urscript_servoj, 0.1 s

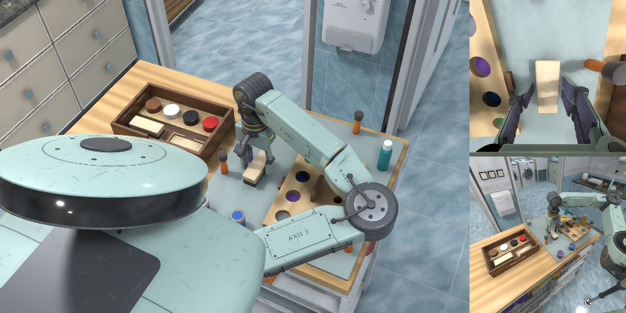R joints 55 101 -74 122 -72 97 -108, 610 52 46, 0 0 -100, 5 100 0, 51. Torso joints 618. Base. Camera -87 -342 997, 55 36 -75, 48 -88 -8
servoj([0.9663, 1.7606, -1.2897, 2.1338, -1.2599, 1.6981, -1.8801])
rq_move(146)
set_torso([0.618])
set_base([0.000, 0.000, 0.0000])

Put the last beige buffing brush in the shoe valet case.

rq_move(231)
